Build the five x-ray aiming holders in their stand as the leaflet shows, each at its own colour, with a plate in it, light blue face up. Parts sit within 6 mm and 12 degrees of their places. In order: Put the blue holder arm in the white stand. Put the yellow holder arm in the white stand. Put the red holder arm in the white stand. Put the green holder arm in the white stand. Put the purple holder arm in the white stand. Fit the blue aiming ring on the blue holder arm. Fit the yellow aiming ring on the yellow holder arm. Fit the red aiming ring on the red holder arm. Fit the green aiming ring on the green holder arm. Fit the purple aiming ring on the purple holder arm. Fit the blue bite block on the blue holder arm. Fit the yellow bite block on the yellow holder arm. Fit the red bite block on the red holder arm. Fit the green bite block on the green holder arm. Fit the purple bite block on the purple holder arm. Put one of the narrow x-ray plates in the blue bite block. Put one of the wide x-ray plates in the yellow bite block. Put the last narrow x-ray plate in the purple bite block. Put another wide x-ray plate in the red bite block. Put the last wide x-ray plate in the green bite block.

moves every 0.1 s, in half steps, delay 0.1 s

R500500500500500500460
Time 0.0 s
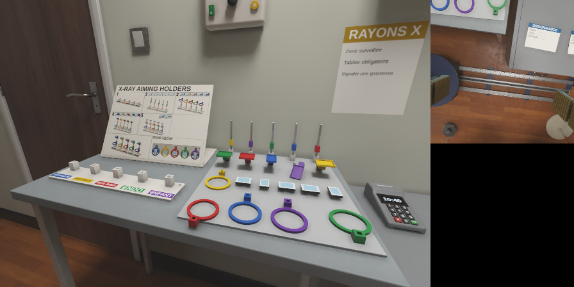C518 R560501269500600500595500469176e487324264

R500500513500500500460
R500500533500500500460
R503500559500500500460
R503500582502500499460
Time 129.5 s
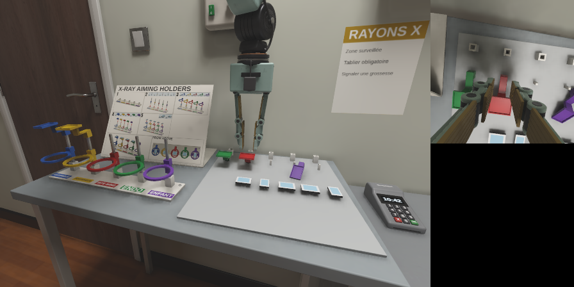C518 R527549406500600505596501473032e470382339

hold
R500518500
R501538502
R501546504
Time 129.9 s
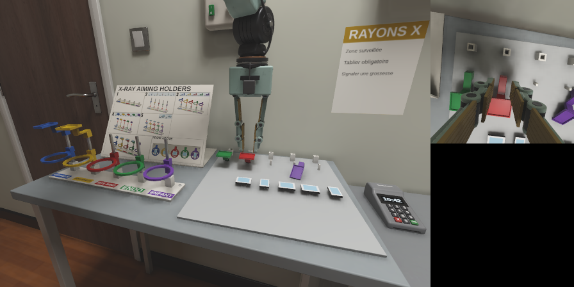C518 R527554406501600505596500473032e471383341

R500540503
R501530502
R500520500
hold
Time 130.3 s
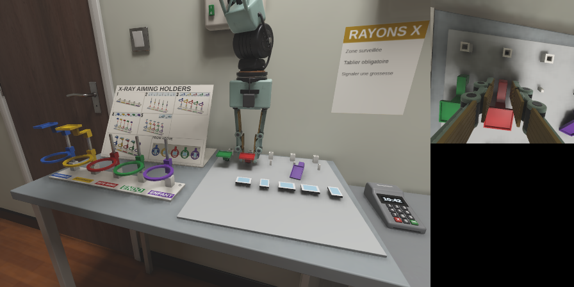C518 R527560406501600505596500473032e474387344

R500502500
hold
R500500500500500500468
hold
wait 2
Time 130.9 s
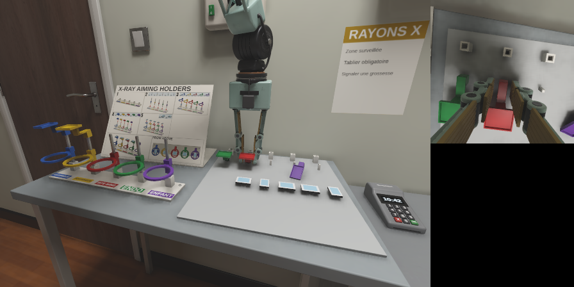C518 R527560406501600505596500473027e474387344

hold
hold
hold
hold
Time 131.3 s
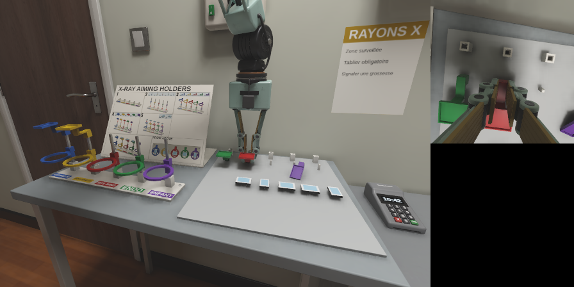C518 R527560406501600505596500473015e474387344

R501482502496500501500
R498462501494500502500
R489444499
R475438494
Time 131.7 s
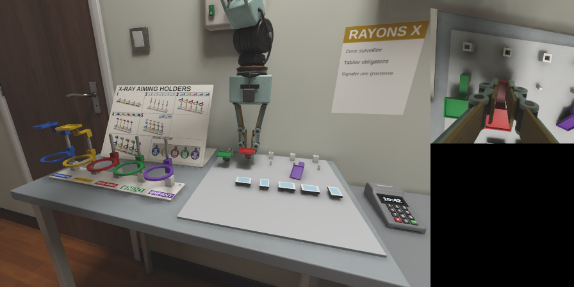C518 R526553406501600503596500473015e471384342

R453430488498500501500
R434428483
R418434480
R410444479497498502500
